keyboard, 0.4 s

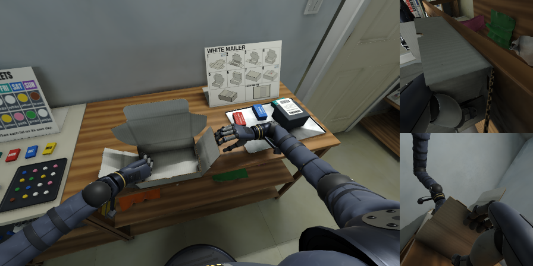R 87 553 393, -80 57 -20, -55 -82 -14, 54, tips 15 12 124, 21 81 125, 4 81 125, -13 82 122, -27 83 110. L -231 600 350, -21 48 85, -98 -13 -16, 2, tips 16 -35 125, 21 -50 126, 4 -53 125, -12 -47 121, -28 -49 109. Base. Head -14 50. Camera 635, 0 77 64, 100 0 0

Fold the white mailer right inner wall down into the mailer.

R> middle 1 0 0 L> w2 x2 thumb -1 1 0
